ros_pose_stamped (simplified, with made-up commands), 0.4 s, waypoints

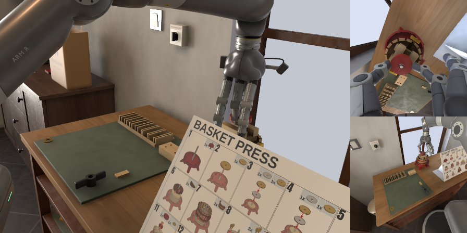R 722 196 1010, 0 -1 -100, -65 -76 1, 52, tips 0 -58 176, 30 95 176, 0 18 177, -30 98 175. Base. Camera 345 -508 1316, 25 89 -38, 97 -26 3
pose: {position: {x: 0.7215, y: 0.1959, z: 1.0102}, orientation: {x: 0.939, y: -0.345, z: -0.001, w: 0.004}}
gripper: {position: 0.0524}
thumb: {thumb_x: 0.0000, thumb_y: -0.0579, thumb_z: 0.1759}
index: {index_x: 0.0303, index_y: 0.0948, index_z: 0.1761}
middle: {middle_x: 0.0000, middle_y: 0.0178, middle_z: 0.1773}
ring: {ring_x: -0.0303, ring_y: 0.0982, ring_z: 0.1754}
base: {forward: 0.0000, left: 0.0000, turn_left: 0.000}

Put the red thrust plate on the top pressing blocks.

pose: {position: {x: 0.7210, y: 0.1957, z: 0.9971}, orientation: {x: 0.939, y: -0.345, z: 0.000, w: 0.003}}
gripper: {position: 0.0376}
thumb: {thumb_x: 0.0000, thumb_y: -0.0257, thumb_z: 0.1720}
index: {index_x: 0.0303, index_y: 0.0944, index_z: 0.1762}
middle: {middle_x: 0.0000, middle_y: -0.0216, middle_z: 0.1561}
ring: {ring_x: -0.0303, ring_y: 0.0981, ring_z: 0.1754}
